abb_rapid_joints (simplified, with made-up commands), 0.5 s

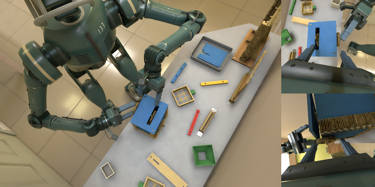R joints 8 38 -30 119 -78 42 22, 375 -25 129, 20 97 -12, 8 -14 -99, 78. L joints 69 41 -61 127 -105 82 0, 400 53 199, 26 -45 -86, -96 -21 -18, 85. Torso joints 335. Base. Camera 678 -85 1045, -34 14 -93, 62 78 -11
T_ROB_R: MoveAbsJ [8.1,38.2,-29.9,119.1,-77.9,41.9,21.9], v10, fine, tool0;
T_ROB_R: g_MoveTo 77.7;
T_ROB_L: MoveAbsJ [69.1,41.3,-61.3,127.1,-105.4,81.6,-0.4], v10, fine, tool0;
T_ROB_L: g_MoveTo 85.1;
Set_torso [334.6];
Set_base [0.0,0.0,0.0];

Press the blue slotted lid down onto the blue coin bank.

T_ROB_R: MoveAbsJ [6.1,43.7,-20.3,115.4,-65.0,49.4,14.5], v150, fine, tool0;
T_ROB_L: MoveAbsJ [74.4,37.2,-67.1,129.8,-111.1,88.0,-10.1], v50, fine, tool0;
